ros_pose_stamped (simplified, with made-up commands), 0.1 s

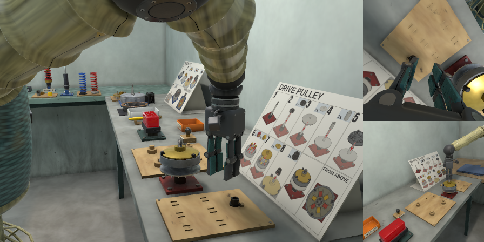R 578 -360 892, -1 -1 -100, -30 95 0, 36. Camera 122 -948 1186, 49 84 -23, 87 -50 0
pose: {position: {x: 0.5780, y: -0.3603, z: 0.8922}, orientation: {x: 0.150, y: -0.989, z: 0.002, w: 0.004}}
gripper: {position: 0.0364}

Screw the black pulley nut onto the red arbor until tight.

pose: {position: {x: 0.5845, y: -0.3852, z: 0.8704}, orientation: {x: 0.124, y: -0.992, z: 0.006, w: 0.002}}
